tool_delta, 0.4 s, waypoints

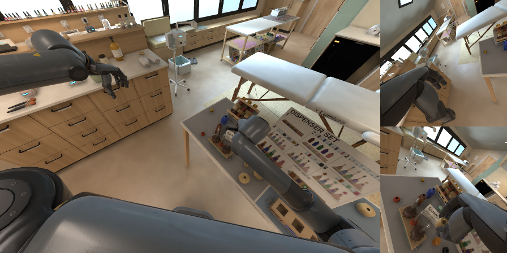R 228 517 339, 0 100 0, 39 0 92, 21, tips 17 28 123, 25 64 125, 6 65 125, -14 59 121. L -304 335 455, 0 100 0, -25 0 -97, 62, tips 16 -7 124, 27 -86 125, 6 -86 124, -16 -86 121. Base. Camera 1579, 0 79 61, 100 0 0

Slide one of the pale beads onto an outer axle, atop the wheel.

R517500526500500500486t501509498i499494498m500497499r500500500 L500500500500500500501t500500500i500500500m500499500r500500500 B500500500
